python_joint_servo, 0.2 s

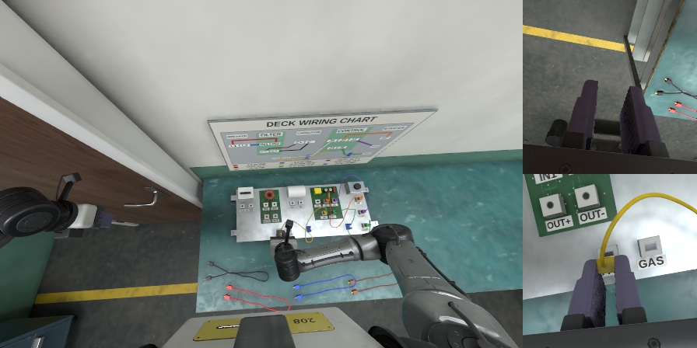R joints 26 31 -102 120 -11 -92 103, 234 -86 79, 52 -3 -85, -5 -100 0, 13. L joints 57 97 -75 132 81 -74 36, 300 450 337, 0 0 -100, 0 -100 0, 24. Torso joints 608. Base. Head -4 69. Camera 216 -4 851, 36 -2 -93, -6 -100 0
right.servo_j([0.462, 0.542, -1.778, 2.101, -0.186, -1.608, 1.790])
right.gripper.move(0.013)
left.servo_j([1.001, 1.698, -1.309, 2.300, 1.415, -1.296, 0.635])
left.gripper.move(0.024)
torso.move(0.608)
base.move(0.000, 0.000, 0.000)
head.move(-0.063, 1.201)

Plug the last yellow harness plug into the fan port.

right.servo_j([0.475, 0.547, -1.790, 2.093, -0.195, -1.576, 1.766])
right.gripper.move(0.000)
